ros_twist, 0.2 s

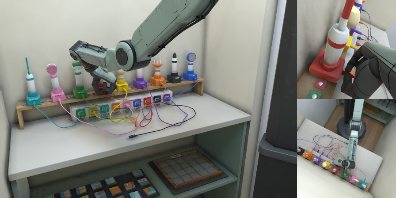R 715 -260 112, 23 -5 -97, -61 -79 -11, 0, tips 20 45 127, 25 69 130, 8 54 76, -13 52 67. Base. Camera -127 633 533, 51 -79 -35, -84 -54 -2

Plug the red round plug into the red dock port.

twist: {linear: {x: -0.003, y: 0.001, z: -0.002}, angular: {x: 0.00, y: 0.00, z: 0.00}}
gripper: {position: 0.000}
thumb: {thumb_x: 0.001, thumb_y: -0.008, thumb_z: 0.001}
index: {index_x: 0.000, index_y: 0.007, index_z: 0.001}
middle: {middle_x: 0.000, middle_y: 0.000, middle_z: 0.000}
ring: {ring_x: 0.000, ring_y: 0.000, ring_z: 0.000}
cmd_vel: {linear: {x: 0.000, y: 0.000}, angular: {z: 0.00}}
